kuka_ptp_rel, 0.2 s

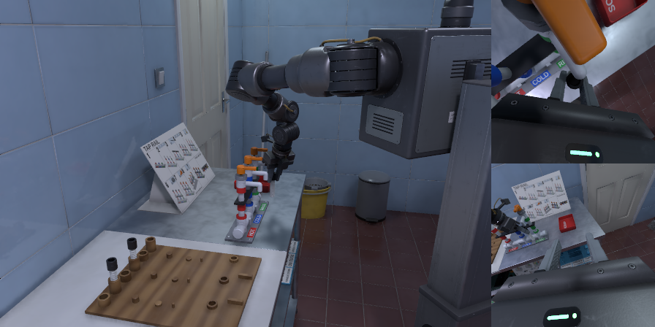R joints 81 54 -123 105 20 -7 -104, 605 -215 293, 66 67 -35, 71 -70 0, 48. L joints 83 20 -118 87 -54 -25 -16, 597 187 142, 35 5 -93, 14 -99 0, 25. Torso joints 929. Camera -646 788 682, 88 -35 -33, -37 -93 -1

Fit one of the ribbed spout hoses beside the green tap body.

L: PTP_REL {A1 0.09, A2 0.09, A3 -0.11, A4 -0.59, A5 0.82, A6 0.12, A7 -1.39}
L: GRIP(0.0)
